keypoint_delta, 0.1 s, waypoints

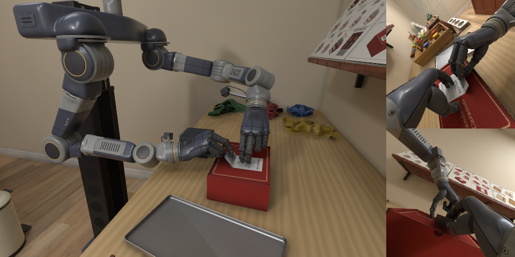R 101 282 563, 88 47 3, 47 -87 -18, 0, tips 14 41 124, 23 53 125, 6 53 125, -10 42 56, -22 42 51. L 158 290 571, 1 100 -1, 32 0 95, 43, tips 15 -17 124, 24 -75 125, 6 -75 125, -10 -40 66, -22 -39 60. Base. Camera 378, 0 34 94, 100 1 0

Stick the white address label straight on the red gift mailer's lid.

R499499500499504501503496499t500504499i500498499m500499500r500500500l501499501 L499508500498500499501501508t501500500i500500500m500499501r500501500l501500500 B500500500
